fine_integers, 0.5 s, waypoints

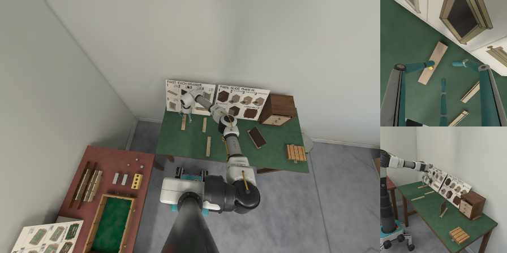R 602 100 54, 0 -1 -100, 4 -100 1, 55, tips 0 -34 199, 29 17 200, -29 17 200. Base. Camera 38 14 1180, 39 4 -92, 12 -99 0
60226,10035,5353,31269,564,52,5512,0,-3427,19940,2915,1692,19955,-2945,1679,19989,0,0,0

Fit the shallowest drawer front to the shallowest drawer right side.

60241,9698,5383,31316,562,52,5548,0,-3463,19947,2948,1701,19960,-2978,1687,19995,-8,1845,4
